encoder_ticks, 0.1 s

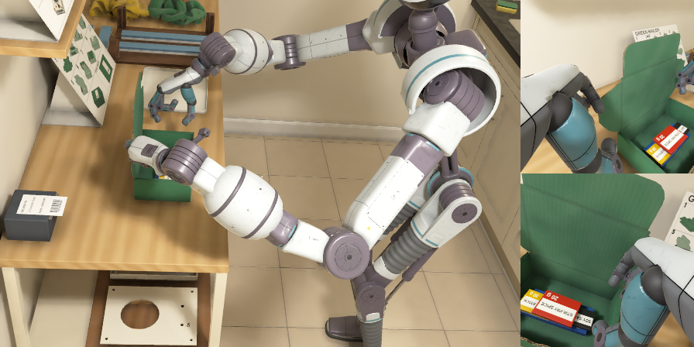R joints 69 35 -47 109 36 -80 60, 759 -75 141, 4 26 -96, 100 -5 3, 40, tips 22 17 146, 22 99 147, 9 54 92. L joints 58 32 -13 91 74 -74 3, 800 209 191, -5 -55 -83, -90 39 -21, 28, tips 24 -25 133, 25 -92 135, 9 -54 93. Torso joints 496. Base. Camera 721 1583 1246, -12 -78 -61, -99 7 11
2832,2452,1512,3292,2461,1139,2730,40,22,17,146,22,99,147,9,54,92,2708,2417,1905,3088,2891,1208,2078,28,24,-25,133,25,-92,135,9,-54,93,496,0,0,2048

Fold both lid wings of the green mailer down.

2769,2521,1597,3311,2546,1244,2728,39,22,17,146,22,99,147,9,54,92,2704,2403,1919,3081,2872,1228,2165,28,24,-25,133,24,-92,135,9,-54,93,496,0,0,2048
